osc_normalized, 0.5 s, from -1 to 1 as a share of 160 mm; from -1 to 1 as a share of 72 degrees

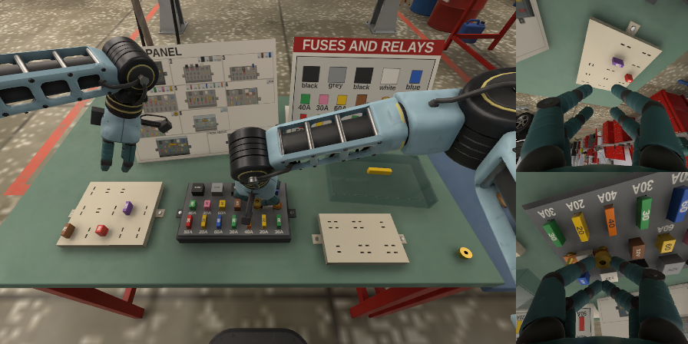R 436 -2 71, 31 -6 -95, 21 98 0, 17, tips 19 -16 130, 19 18 131, -19 5 127, -19 -5 127. L 468 314 160, -17 47 -87, -94 -35 0, 25, tips 19 20 131, 19 -21 131, -19 -21 131, -19 20 131. Base. Head 0 52. Camera 130 1 544, 62 0 -78, 0 -100 0

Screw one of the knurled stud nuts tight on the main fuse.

[-0.025, -0.048, -0.001, -0.001, 0.002, -0.424, 0.96, 0.000, -0.055, 0.036, 0.000, 0.079, 0.062, 0.000, 0.080, 0.067, 0.000, -0.079, 0.068, 0.000, 0.000, 0.000, 0.000, 0.000, 0.000, 0.56, 0.000, 0.000, 0.000, 0.000, 0.000, 0.000, 0.000, 0.000, 0.000, 0.000, 0.000, 0.000, 0.000, 0.000, 0.000, 0.000, 0.000]
